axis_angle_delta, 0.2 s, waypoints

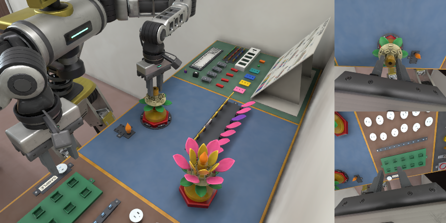R 300 -330 237, 0 0 -100, -21 -98 0, 38. L 309 88 137, 0 0 -100, -40 -92 0, 32. Base. Camera 607 -522 633, -28 69 -66, 92 39 1

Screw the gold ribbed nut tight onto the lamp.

left position: 0.0 0.0 0.0; rotation: 0.00 0.00 1.00 28.5
